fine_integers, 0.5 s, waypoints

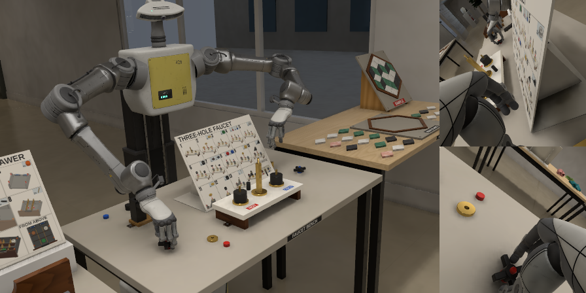R 637 -439 22, 0 0 -100, 100 2 0, 23, tips 14 24 134, 16 78 136, 7 47 80, -11 44 72. L 488 260 150, 0 0 -100, -26 97 0, 56, tips 13 -15 134, 26 -86 136, 7 -87 135, -11 -43 71. Base. Camera 1693 -1121 717, -72 63 -30, 67 74 -6
63727,-43893,2216,22024,22381,24,2254,1412,2358,13419,1635,7764,13570,671,4699,8014,-1094,4362,7159,48805,25997,15004,4148,-31110,50,5591,1269,-1461,13396,2611,-8634,13555,703,-8710,13495,-1061,-4311,7130,0,0,0

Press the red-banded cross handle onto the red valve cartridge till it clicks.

63776,-43894,2190,22030,22381,18,2279,1389,2371,13418,1568,7716,13569,661,4698,8021,-1093,4360,7201,54184,35937,8327,5845,-30846,41,5574,1267,-1411,13401,2610,-8651,13557,702,-8715,13491,-1063,-4311,7139,1,-2,-1
